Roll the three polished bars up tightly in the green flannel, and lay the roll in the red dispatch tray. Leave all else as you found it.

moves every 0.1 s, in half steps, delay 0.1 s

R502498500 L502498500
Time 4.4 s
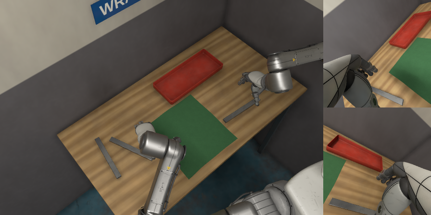C558 R590770439500600500464500593104t509490633i525612635m507613635r489613631e680724450 L486767380500600500535500407104t509510633i525388635m507387635r489387631e488771287

R504496499 L504496499
R504490497e498494500 L504490497e500492500
R504482497e498486500 L504480497e500484500
R502474498e498476500 L502472498e500474500
R502468500e498470500 L502466500e500466502
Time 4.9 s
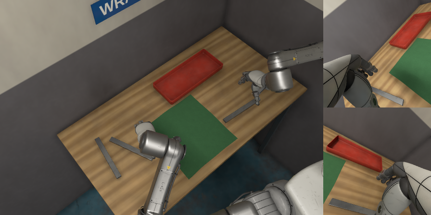C558 R590769438500600500464500593104t509490633i525612635m507613635r489613631e680722450 L486766380500600500535500407104t509510633i525388635m507387635r489387631e488769287

R502458500e498462500 L502458500e500460502
R504452499e498458500 L504450499e498454502
R504444499e500454498 L504444497e498448502
R504452499e498460500 L504452497e498454502
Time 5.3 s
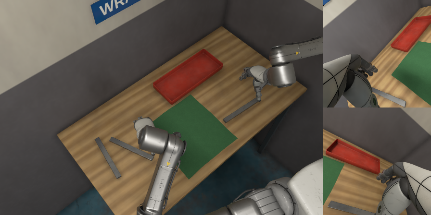C558 R590760439500600500464500593104t509490633i525612635m507613635r489613631e680714449 L486758381500600500535500406104t509510633i525388635m507387635r489387631e488761287

R502456498e498460500 L502456498e500458500
R502460498e496460501 L502458500e500458500
R502456500e498460500 L502456500e500456500
R504456499e498460500 L504454499e500456502
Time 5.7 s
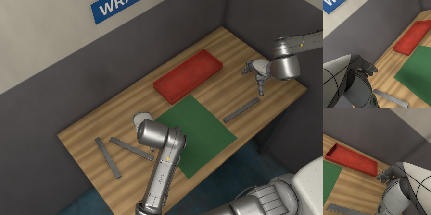C558 R590752438500600500464500593104t509490633i525612635m507613635r489613631e680705449 L486749380500600500535500406104t509510633i525388635m507387635r489387631e488752287

R504454499e498458500 L504452497e500456502
R504452497e498456500 L504452497e500454500
R502456498e498458500 L504456497e500456500
R502458500e498462500 L502458500e500458500
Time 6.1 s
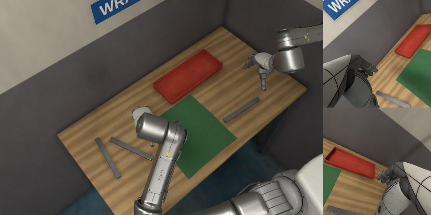C558 R591742439500600500464500593104t509490633i525612635m507613635r489613631e680696449 L486740380500600500535500406104t509510633i525388635m507387635r489387631e488742287

R502460500e498464500 L502458500e500460502
R504458499e498462500 L504456499e498458502
R504458497e498462500 L504456497e500458502
R504458497e498462500 L504456497e500458500
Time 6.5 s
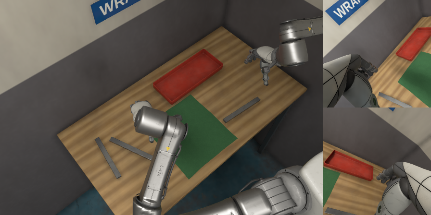C558 R590733439500600500464500593104t509490633i525612635m507613635r489613631e680687449 L486730381500600500535500406104t509510633i525388635m507387635r489387631e488734287

R504462497e498464500 L504462497e500462500
R504462499e498464500 L502462500e500462502
R502460500e498464502 L502460500e500460502
R502456500e498460500 L504454499e500456502
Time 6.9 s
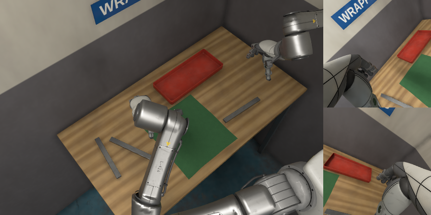C558 R590725438500600500464500593104t509490633i525612635m507613635r489613631e680679449 L486722380500600500535500406104t509510633i525388635m507387635r489387631e488726287

R504456499e498460500 L504456497e500458500
R504458497e498462500 L504458497e500460500
R504460497e498464500 L504460497e500462500
R504462497e498466500 L504460499e500462502
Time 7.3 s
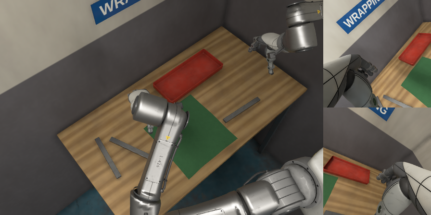C558 R590716439500600500464500593104t509490633i525612635m507613635r489613631e680670449 L486714380500600500535500406104t509510633i525388635m507387635r489387631e488717287

R504460499e498464500 L504458499e500460502
R502458500e498462500 L504458499e500458500
R504460499e498462500 L504458497e500460500
R504462497e498464502 L504460497e500462500
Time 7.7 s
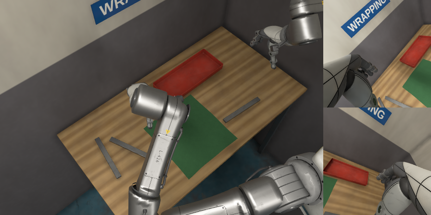C558 R590708439500600500464500593104t509490633i525612635m507613635r489613631e680662449 L486706381500600500535500406104t509510633i525388635m507387635r489387631e488709287

R504456497e498460500 L502456498e500456502
R502456500e496462501 L502458500e500458500
R504458499e498462500 L504458499e500458502
R504462499e498462500 L504458499e500460502
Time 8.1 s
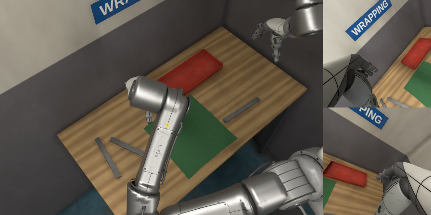C558 R590700439500600500464500593104t509490633i525612635m507613635r489613631e680654449 L486697380500600500535500407104t509510633i525388635m507387635r489387631e488701287

R504464497e498464502 L504462497e500462500
R504470497e496470503 L504470497e502470498
R504478497e496480503 L504478497e500478500
Re498488500
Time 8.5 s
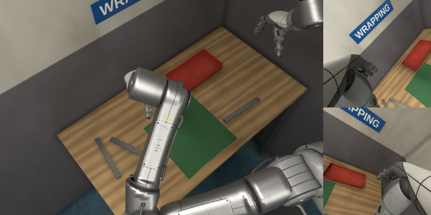C558 R590693438500600500464500593104t509490633i525612635m507613635r489613631e680646449 L486690380500600500536500407104t509510633i525388635m507387635r489387631e488693287

L504494499
hold
hold
hold
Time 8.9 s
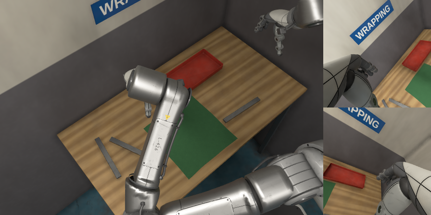C558 R590692438500600500464500593104t509490633i525612635m507613635r489613631e680645449 L486689381500600500535500407104t509510633i525388635m507387635r489387631e488692287

B503503504
B512512515
B523523529
B532533541
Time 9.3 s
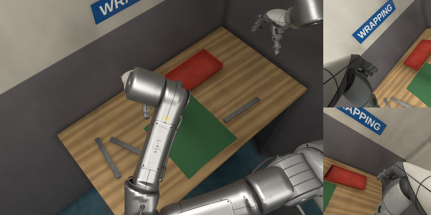C558 R585691438499600500462500592104t509490633i525612635m507613635r489613631e675645451 L483688377499600500538500408104t509510633i525388635m507387635r489387631e487692285

B535537546
B534536544
R503494493 B527528535
B516516521
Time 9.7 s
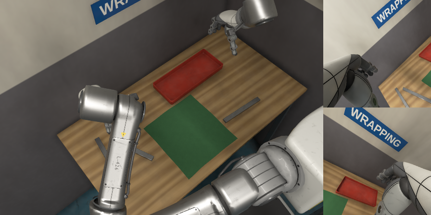C558 R547692439501600499451501587104t509490633i525612635m507613635r489613631e640645461 L453690365501600500549499413104t509510633i525388635m507387635r489387631e474692274

hold
hold
hold
hold
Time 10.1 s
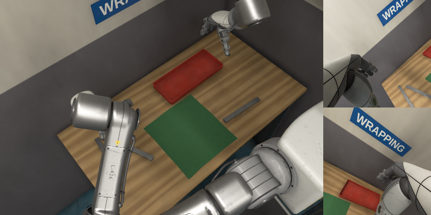C558 R546691437500600500449500586104t509490633i525612635m507613635r489613631e631644464 L454688361500600500551500414104t509510633i525388635m507387635r489387631e470692270

hold
hold
hold
hold
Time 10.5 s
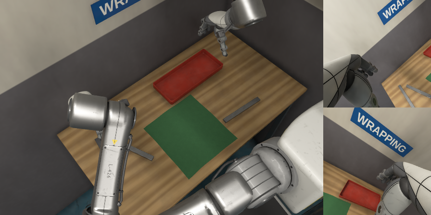C558 R543692437501600500449501586104t509490633i525612635m507613635r489613631e630645463 L450689362501600500551500414104t509510633i525388635m507387635r489387631e470692270

hold
hold
hold
R495502497498500500500
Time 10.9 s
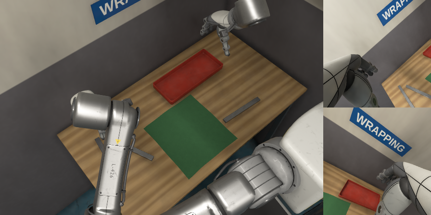C558 R545691437500600500449500586104t509490633i525612635m507613635r489613631e630644464 L452688362500600500551500414104t509510633i525388635m507387635r489387631e470692270

R494506491493500504500
R492514483486498509500
R487520476477498515500e504532511
R479526470467498519500e509540514
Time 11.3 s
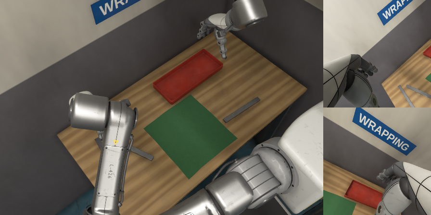C558 R542694435497600493448504585104t509490633i525612635m507613635r489613631e630647464 L451689362500600500551500414104t509510633i525388635m507387635r489387631e470692270

R472528461458498523500e507552515
R464526452450500527500e508570519
R460518447441504532500e514580520
R460508445432506536500e520590518
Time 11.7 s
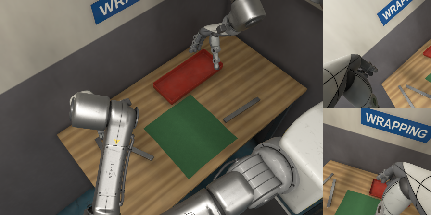C558 R534699425481591463445522581104t509490633i525612635m507613635r489613631e632657468 L451689362500600500551500414104t509510633i525388635m507387635r489387631e470692270

R461494449422510538500e528596517
R463478459415516542500e533602514
R465462477407522544500e536614507
R469446500399528545500e543622501
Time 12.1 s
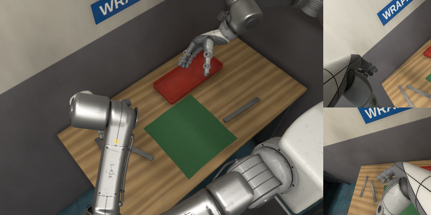C558 R524695413456550425442548566104t509490633i525612635m507613635r489613631e637675471 L452689362500600500551500414104t509510633i525388635m507387635r489387631e470692270

R478434533393532546500e550624494
R493424555381534547500e547632482
R508404547353528540500e528646468
R522386538315514532500e498658449
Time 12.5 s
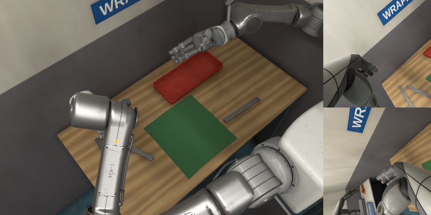C558 R519678420436470430435570530104t509490633i525612635m507613635r489613631e646699470 L452689362500600500551500414104t509510633i525388635m507387635r489387631e470692270

R532394559285498526500e477666429
R537438603271486520500
R539508639269482519500
R537582648271480519500
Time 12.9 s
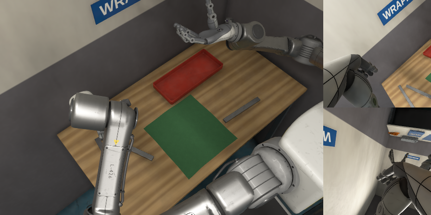C558 R525658440443423529428529437104t509490633i525612635m506613635r489613631e645728459 L451689362500600500551500414104t509510633i525388635m507387635r489387631e470692270

R532646626277480517500
R525690583287482515500e480622361
R525712542302490512500e486600364
R538716527333508502500
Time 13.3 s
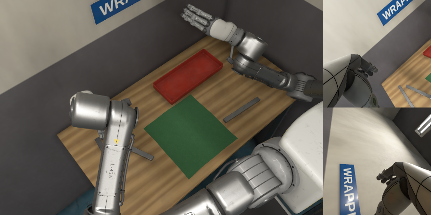C558 R530694466437519576439428467104t509490633i525612635m506613635r489613631e642756434 L452689362500600500551500414104t509510633i525388635m507387635r489387631e470692270

R564714534372524483500
R589706537402532469500e524540428
R605692532421534463500e527530441
R612674520435534460500e525524452
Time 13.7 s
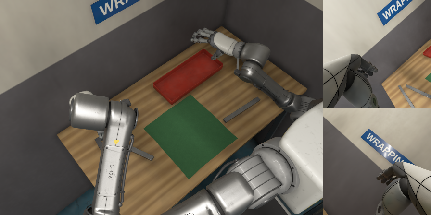C558 R544740471454579540432439542104t509490633i525612635m506613635r489613631e645769413 L452689362500600500551500414104t509510633i525388635m507387635r489387631e470692270

R614652509448530458500e525516464
R611626502457526460500e525512472
R601602496466520464500e522508479
R588582492471516469500e519506482
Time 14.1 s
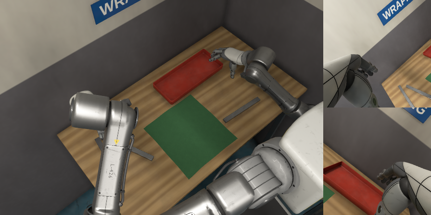C558 R568771472484598514432479571104t509490633i525612635m506613635r489613631e652773404 L452689362500600500551500414104t509510633i525388635m507387635r489387631e470692270

R572560491479514476500e512504487
R549538492485510485500
R527520494490504492500
R512506498
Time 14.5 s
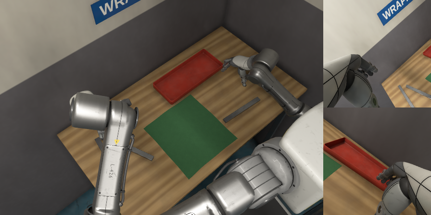C558 R581782470499600501437499578104t509490633i525612635m506613635r489613631e656774401 L452689362500600500551500414104t509510633i525388635m507387635r489387631e470692270

R504500499500500498500
hold
hold
hold
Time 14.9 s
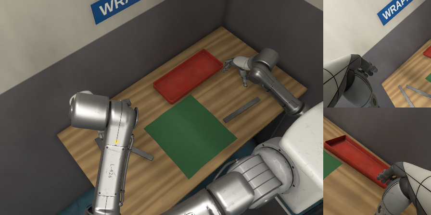C558 R582783469500600500437500578104t509490633i525612635m506613635r489613631e656774401 L451689362500600500551500414104t509510633i525388635m507387635r489387631e470692270

hold
R504498497
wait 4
Li498500500m499509500r500503500
Li496500500m499532493r499526500
Li493500500m499556471r499558481
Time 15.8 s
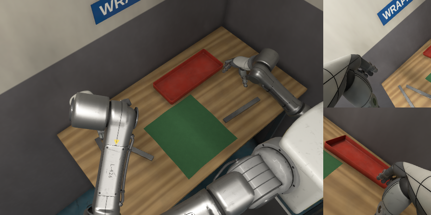C558 R582783469500600500437500578104t509490633i525612635m506613635r489613631e656774401 L452689362500600500551500414104t509510633i524387635m506390635r489388631e470692270

Li494500500m501550453r500562454
Lm503529456r501537447
Lr501511466
Lm500502491r501502487
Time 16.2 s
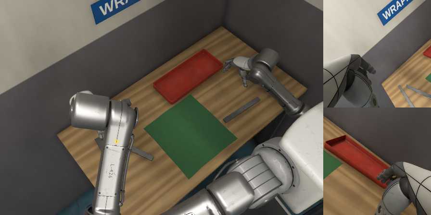C558 R582783469500600500437500578104t509490633i525612635m506613635r489613631e656774401 L452689362500600500551500414074t509510633i517388634m507451590r488456588e470692270

Li499500500r501500493
hold
Rm500499500 Lm500500499
Ri497500500m499484499r500491501
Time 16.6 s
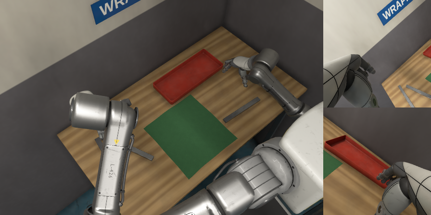C558 R582783469500600500437500578104t509490633i525612635m506613635r489613631e656774401 L452689362500600500551500414074t509510633i516388634m507453581r489457572e470692270

Ri494500500m498457486r499460495
Ri493500500m500442462r500434467
Ri495500500m501456450r500446446
Ri497500500m502480462r502475453
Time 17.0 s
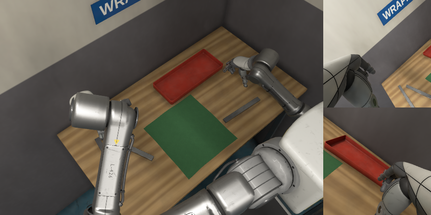C558 R582783469500600500437500578089t509490633i520612635m505579627r488584630e656774401 L452689362500600500551500414074t509510633i516388634m507453580r489457572e470692270

Rr501496474
hold
Rr500500495
R500498498t501505501i500497501 L502506500500504500500t501495501i500507501
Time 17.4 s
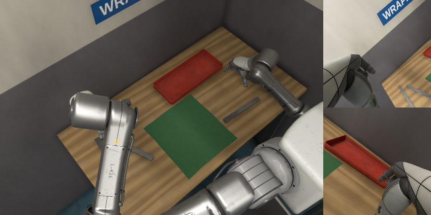C558 R582783469500600500437500578073t509490633i516611635m506547581r489543575e656774401 L452689362500600500551500414074t509510633i516388634m507453580r489457572e470692270

R497496495t501509501i500493501e504498509 L501520504500508500500t501491501i500510501
R495496495t502511500i500491500e506496511 L498540509500518500500t502489501i500511501
Rt502510500i500490500e504498507 L495562513500528500500t502490500i500510500
Rt502509500i500491500 L491580516500534500500t501491500i500510500
